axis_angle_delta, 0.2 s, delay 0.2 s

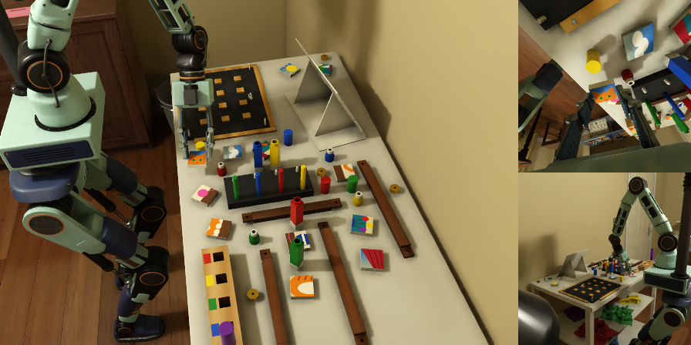R 340 -88 871, -9 -48 -87, 98 -19 0, 49. Base. Camera 383 -996 1730, 9 68 -73, 98 -17 -4

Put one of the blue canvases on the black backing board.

position: 4.8 7.0 3.2; rotation: 0.01 0.01 -1.00 22.8; gripper: 4.1
base: 0.0 0.0 0.0
